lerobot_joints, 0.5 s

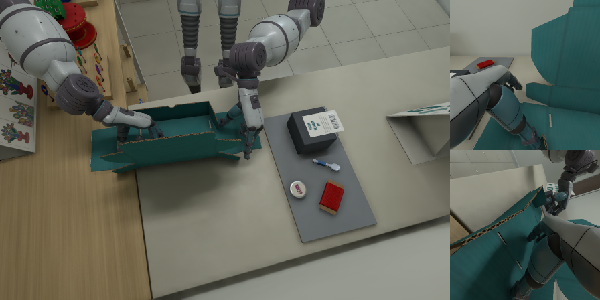R joints 68 50 -81 90 109 -35 -103, 700 -157 839, 53 17 -83, -29 96 2, 80, tips 20 -12 151, 22 122 155, 9 55 93. L joints 21 23 -28 113 -6 -74 82, 656 124 859, 32 -35 -88, -79 -62 -4, 85, tips 23 14 152, 22 -128 153, 8 -54 93. Torso joints 546. Base. Camera 1036 75 1633, -40 2 -92, -4 100 4
{"right_j1.pos": 68.0, "right_j2.pos": 50.0, "right_j3.pos": -81.1, "right_j4.pos": 90.0, "right_j5.pos": 108.6, "right_j6.pos": -34.8, "right_j7.pos": -102.7, "right_grip.pos": 67, "right_thumb_x.pos": 20.2, "right_thumb_y.pos": -12.0, "right_thumb_z.pos": 150.8, "right_index_x.pos": 22.0, "right_index_y.pos": 121.9, "right_index_z.pos": 154.6, "right_middle_x.pos": 8.6, "right_middle_y.pos": 54.7, "right_middle_z.pos": 92.9, "left_j1.pos": 21.5, "left_j2.pos": 22.5, "left_j3.pos": -27.9, "left_j4.pos": 113.4, "left_j5.pos": -5.6, "left_j6.pos": -73.6, "left_j7.pos": 81.9, "left_grip.pos": 71, "left_thumb_x.pos": 22.5, "left_thumb_y.pos": 14.0, "left_thumb_z.pos": 151.9, "left_index_x.pos": 21.9, "left_index_y.pos": -127.7, "left_index_z.pos": 153.4, "left_middle_x.pos": 8.2, "left_middle_y.pos": -54.1, "left_middle_z.pos": 93.2, "t1.pos": 546.0, "forward.pos": 0.0, "left.pos": 0.0, "turn_left.pos": 0.0}

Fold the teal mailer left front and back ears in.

{"right_j1.pos": 67.7, "right_j2.pos": 49.3, "right_j3.pos": -81.3, "right_j4.pos": 88.7, "right_j5.pos": 108.9, "right_j6.pos": -35.6, "right_j7.pos": -103.9, "right_grip.pos": 54, "right_thumb_x.pos": 25.6, "right_thumb_y.pos": -9.0, "right_thumb_z.pos": 151.1, "right_index_x.pos": 28.9, "right_index_y.pos": 112.0, "right_index_z.pos": 157.6, "right_middle_x.pos": 8.7, "right_middle_y.pos": 54.6, "right_middle_z.pos": 93.5, "left_j1.pos": 23.6, "left_j2.pos": 31.1, "left_j3.pos": -29.9, "left_j4.pos": 111.8, "left_j5.pos": 13.7, "left_j6.pos": -57.6, "left_j7.pos": 70.4, "left_grip.pos": 68, "left_thumb_x.pos": 21.7, "left_thumb_y.pos": 11.7, "left_thumb_z.pos": 152.9, "left_index_x.pos": 21.6, "left_index_y.pos": -124.7, "left_index_z.pos": 154.6, "left_middle_x.pos": 8.2, "left_middle_y.pos": -54.1, "left_middle_z.pos": 92.2, "t1.pos": 544.8, "forward.pos": 0.0, "left.pos": -0.1, "turn_left.pos": 0.0}
